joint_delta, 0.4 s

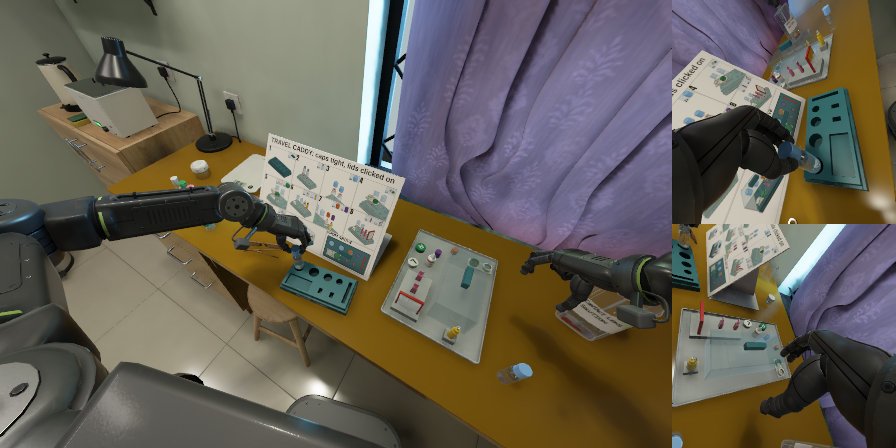R joints 117 91 -121 130 79 -51 13, 420 -300 964, 0 0 -100, 88 48 0, 62, tips 12 2 104, 20 77 105, 6 76 105, -9 34 56, -18 33 50. L joints 74 69 -94 113 97 -39 -30, 448 208 866, 0 -4 -100, -43 90 -3, 16, tips 11 -24 105, 21 -53 106, 5 -53 106, -8 -36 47, -17 -33 45. Torso joints 703. Base. Head 14 49. Camera 128 19 1370, 64 16 -75, 25 -97 0

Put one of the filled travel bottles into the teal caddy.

R500500500500500500500501t500501500i500500500m500501500r500500500l501500500 L494494500491510499486485t501481494i498510497m500508496r500500500l501500500 B500500500 E499500
